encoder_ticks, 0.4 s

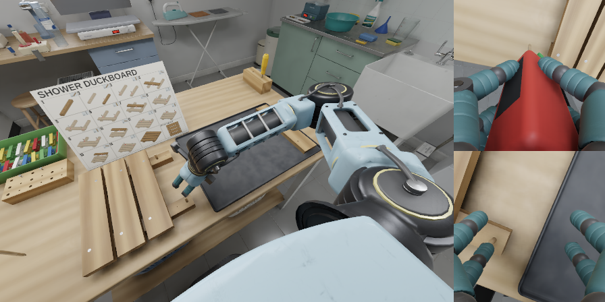R joints 80 47 -92 135 -124 79 -22, 394 -80 90, 36 15 -92, 38 -92 0, 77, tips 19 -47 131, 19 46 131, -19 46 132, -19 -46 131. L joints 98 75 -74 116 -77 111 -35, 391 322 262, 0 0 -100, 20 -98 0, 15, tips 22 15 128, 19 -16 130, -19 -15 129, -19 18 131. Torso joints 740. Base. Head -32 52. Camera 118 -38 554, 53 -33 -78, -52 -85 0
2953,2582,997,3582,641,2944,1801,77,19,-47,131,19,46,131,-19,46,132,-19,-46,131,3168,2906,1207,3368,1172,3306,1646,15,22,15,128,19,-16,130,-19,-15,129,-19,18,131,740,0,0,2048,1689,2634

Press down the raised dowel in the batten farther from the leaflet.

2941,2578,986,3575,620,2938,1808,78,19,-47,131,19,47,131,-19,47,132,-19,-47,131,3169,2905,1208,3367,1173,3308,1647,1,19,-15,109,16,27,99,-22,28,92,-22,-28,97,740,0,0,2048,1689,2634
